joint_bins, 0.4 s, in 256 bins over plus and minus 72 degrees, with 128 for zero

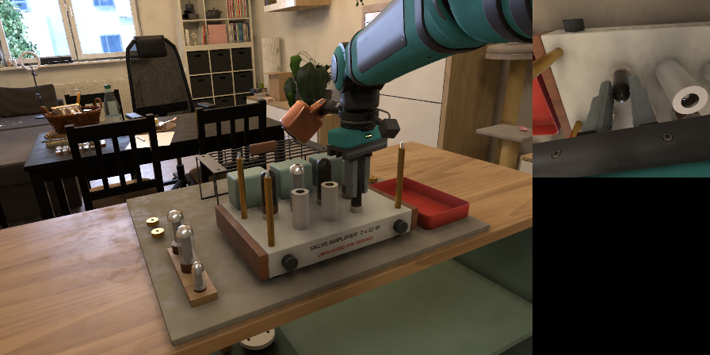R joints 45 1 103 0 76 -33, 487 -420 120, 0 0 -100, 20 98 0, 19. Camera 146 176 399, 65 -67 -35, -73 -68 -6

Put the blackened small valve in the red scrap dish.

128 128 127 128 129 128 27
